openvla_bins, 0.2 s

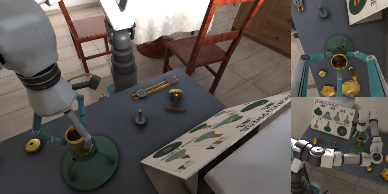R -178 106 437, -1 67 74, -15 73 -67, 55, tips 0 -34 199, 29 17 200, -29 17 199. Camera 560, 2 -67 -74

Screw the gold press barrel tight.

128 128 128 128 111 109 81 128 128 128 128 128 128 128 128 128
